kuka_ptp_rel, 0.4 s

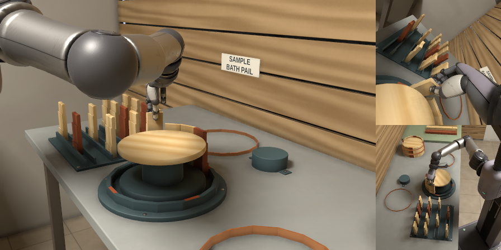R joints 109 111 67 130 -81 -54 -27, 353 -275 134, 3 4 -100, 74 67 5, 4, tips 12 30 104, 20 46 105, 5 46 106, -8 36 47. Torso joints 779. Base. Camera -395 -772 380, 84 46 -29, 48 -88 0

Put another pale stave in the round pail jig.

PTP_REL {A1 -0.34, A2 1.01, A3 0.24, A4 0.13, A5 -0.82, A6 -0.09, A7 0.40}
GRIP(0.0)
